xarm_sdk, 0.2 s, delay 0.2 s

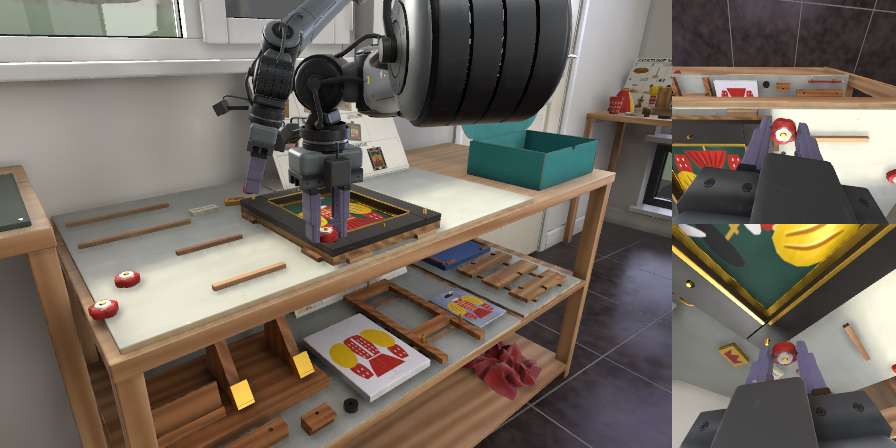R 287 -277 81, 25 4 -97, -14 99 0, 33. L 132 -34 80, 1 0 -100, 88 48 1, 33. Base. Camera 106 572 326, 2 -93 -36, -100 -2 -1
right.set_servo_cartesian([287.4, -277.0, 80.8, -180.0, 14.6, -171.8])
right.set_gripper_position(298)
left.set_servo_cartesian([132.0, -33.7, 80.2, 179.6, -0.1, 118.6])
left.set_gripper_position(300)
base.move(0.0, 0.0, 0.0)

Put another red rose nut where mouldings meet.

right.set_servo_cartesian([264.6, -303.8, 74.9, -179.9, 14.6, -174.1])
right.set_gripper_position(201)
left.set_servo_cartesian([106.2, -65.6, 73.1, 179.9, 0.2, 121.1])
left.set_gripper_position(201)
base.move(0.1, 0.0, 0.0)
